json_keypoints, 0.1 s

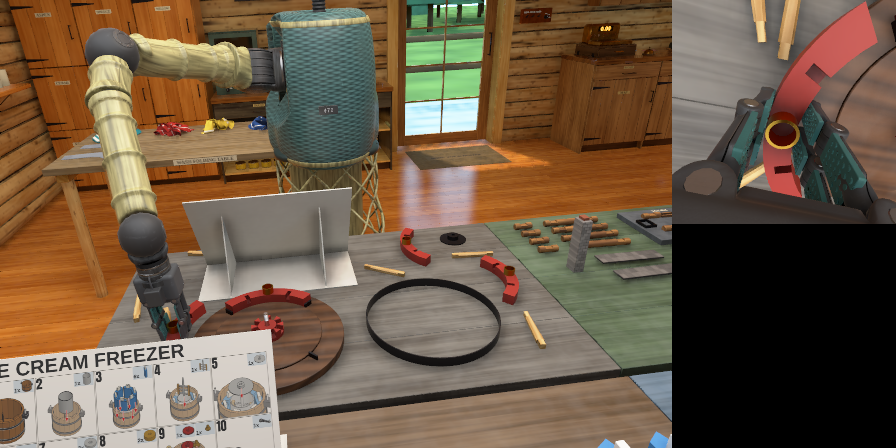R 842 -406 73, -3 7 -100, 5 100 7, 30. Base. Camera 1705 -116 696, -90 7 -43, 10 99 -5
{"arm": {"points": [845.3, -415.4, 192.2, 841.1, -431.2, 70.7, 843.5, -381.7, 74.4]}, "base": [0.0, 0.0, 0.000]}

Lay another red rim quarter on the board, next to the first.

{"arm": {"points": [834.1, -363.6, 198.3, 834.2, -383.7, 78.0, 834.3, -340.0, 78.6]}}
